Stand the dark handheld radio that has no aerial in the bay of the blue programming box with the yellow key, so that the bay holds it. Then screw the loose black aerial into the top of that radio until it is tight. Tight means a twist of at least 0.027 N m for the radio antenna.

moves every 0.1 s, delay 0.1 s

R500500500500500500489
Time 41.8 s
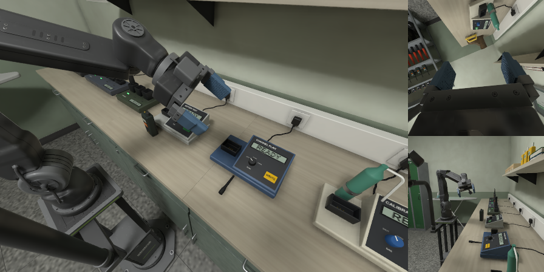C545 R507547311577558475547475585094

R495503505503502500500
R488508512509504501500
R478515521516507502500
R468522530522511503500
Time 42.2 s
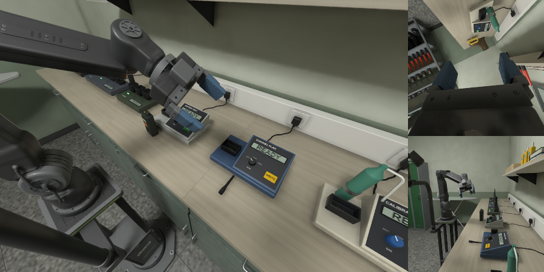C545 R504550315576561477550468580083

R463525536526513504500
R462526538527514504500
R462526537526515505500
R461526537526516506500
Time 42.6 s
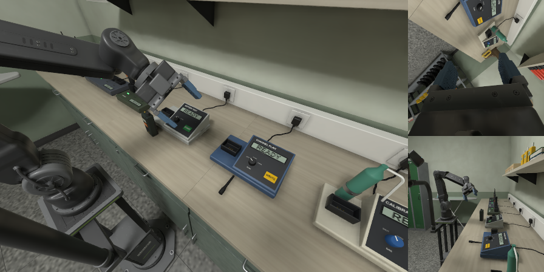C545 R488560329569571487565446553083

R461526537525516507500
R461526538525517508500
R462526538524517509500
R462526538524518510500
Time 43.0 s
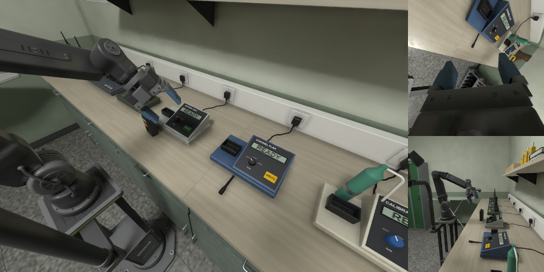C545 R472570345560580499579441515083

R461525538523518510500
R461525538522518511500
R461525538522519512500
R461525538521519512500
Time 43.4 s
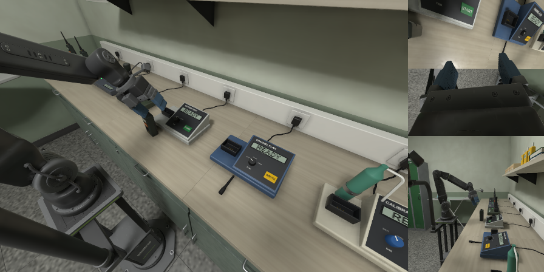C545 R456581360549586511586454475083

R461525538520519513500
R461525538520519514500
R465523534518518514500
R471519528514515512500
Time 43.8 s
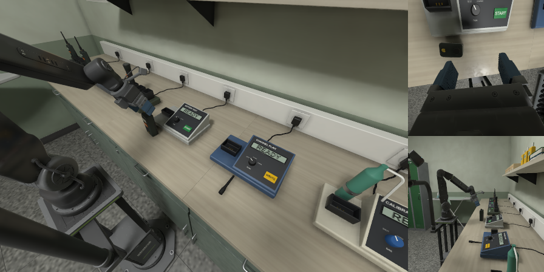C545 R439591376538589524580482442083

R478513521510510509500
R485508514507506506500
R492505508504504504500
R497503504
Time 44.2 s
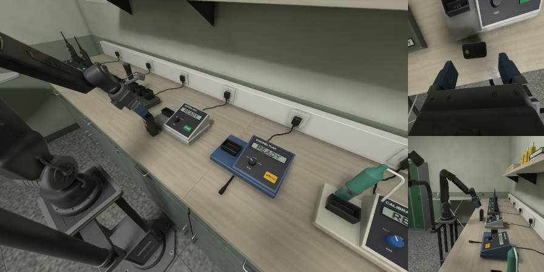C545 R431596383531590531572499430083

R499501502
hold
hold
R500501500
R502505501
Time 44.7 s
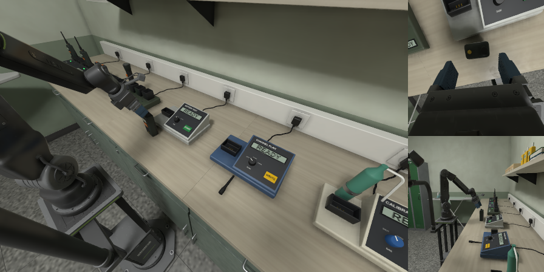C545 R431597384531590531571500430083

R504511503500500500496
R507517506500501500500
R509523507500501500494
R510525508
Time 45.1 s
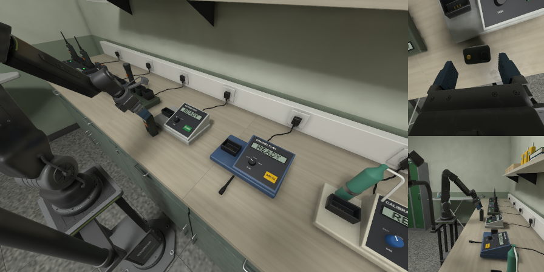C545 R433602386531590531571500429080

R510525507
R508520506500501500500
R505514504500501500460
R503508503501500500460
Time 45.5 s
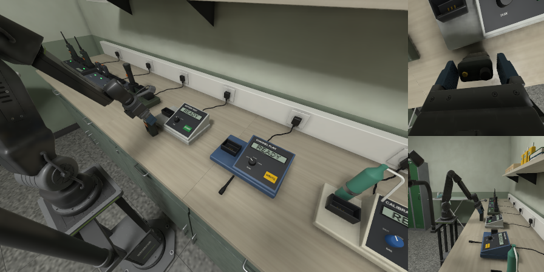C545 R436611389531590530570500429073

R502505501501500500460
R501502501500500500460
R500501501500500500490
R500502500500500500490
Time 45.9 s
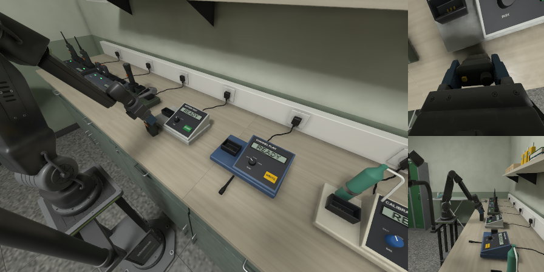C545 R437613389531590531570500429058

R500502500500500500490
hold
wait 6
R501491500
R501479500
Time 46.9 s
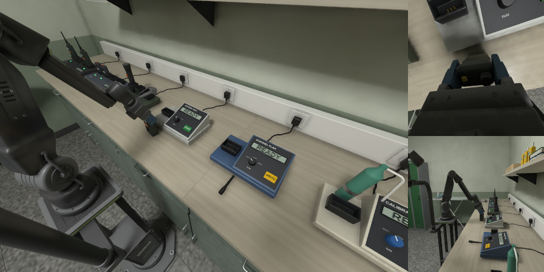C545 R437613389531590531570500429058

R502463500
R505455496
R518458488500499500500
R532467479500498500500
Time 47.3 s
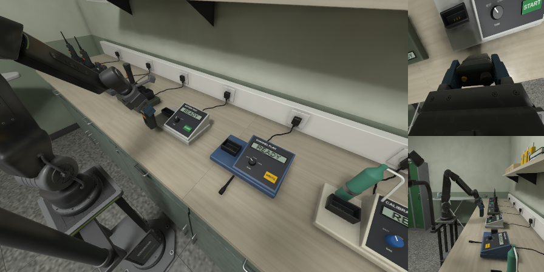C545 R439598388531590531570500429058

R543479472500498500500
R548487469500498499500
R551492469500498499500
R553492471500498499500
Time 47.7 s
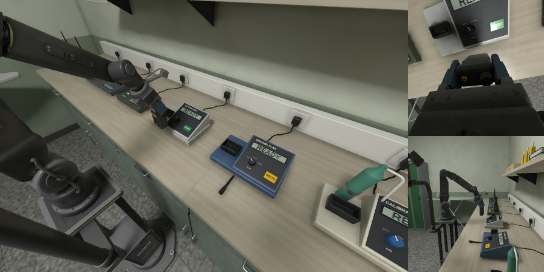C545 R457590376530590532573500431058

R555494474500498499500
R556496477499498500500
R558498480499498500500
R559499483500498499500
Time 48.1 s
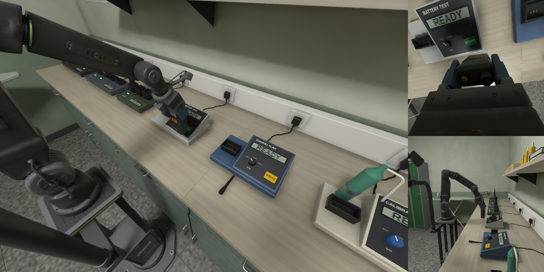C545 R480588366528590533575501434058

R559501485500498499500
R559502488
R560502489500498500500
R560503490
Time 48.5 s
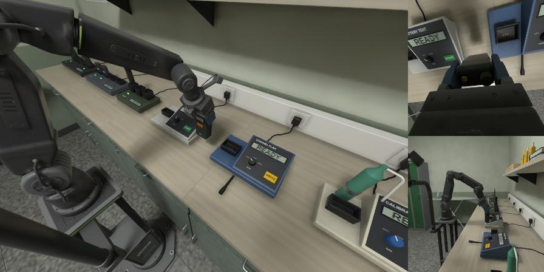C545 R505589361528590534577500436058

R558504491500498499500
R553505492
R538509494
R521513497500500500500
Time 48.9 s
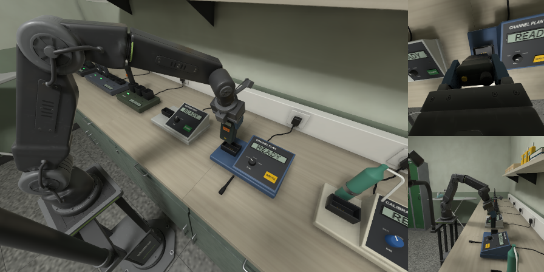C545 R528591357527590534578500438058

R509512499
R503508499
R500504500
hold
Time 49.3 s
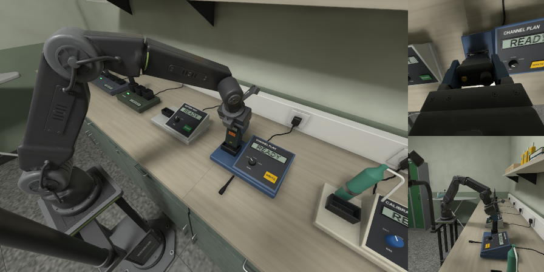C545 R532596357527590535578500438058

hold
hold
R499507500
R498515500
R498520500
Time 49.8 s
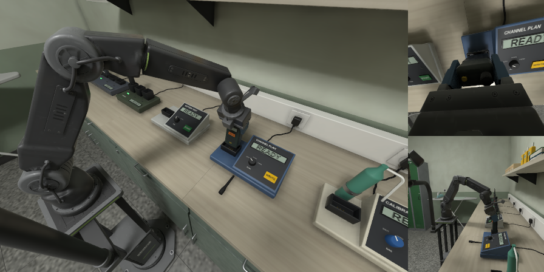C545 R531597357527590534578500438058

R500517500
R500512500
R500506500
hold
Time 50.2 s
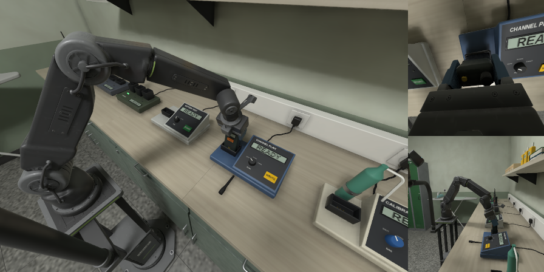C545 R531604357527590534578500438058

hold
R500502500500500500514
hold
hold
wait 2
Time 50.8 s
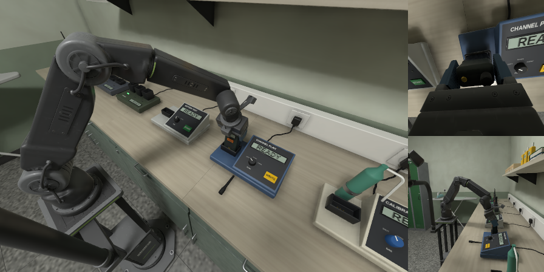C545 R531605357527590535578500438069

hold
R498495498500500500504
R496487495
R492477489499500500503
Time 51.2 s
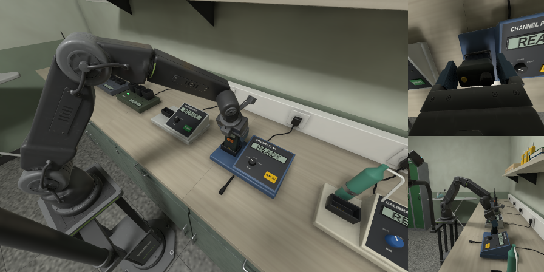C545 R531604357527590535578500438076

R487468483498500502500
R480475474493500506481
R473495463485500512500
R472516455479500517464
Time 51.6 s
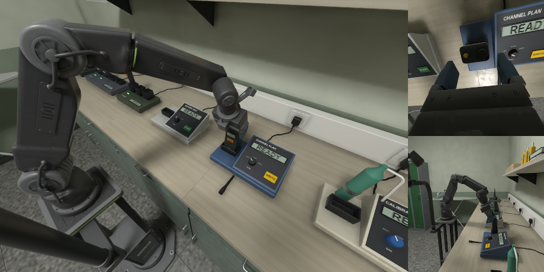C545 R526594350524592531578500438079

R477527452475500520500
R488535454474500521465
R502539459474500521500
R511538467477500519500
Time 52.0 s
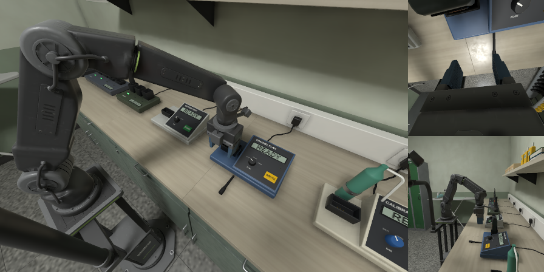C545 R517603331499600498579500438057

R514532475482500515500
R512524482487500510500
R508516488491500506500
R505509494495500503500
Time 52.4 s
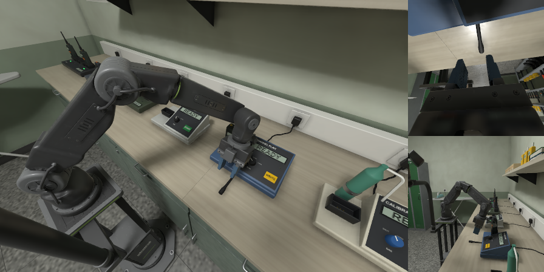C545 R522616319477593472578501438040

R503504497498500502500
R501502499
R500501500
hold
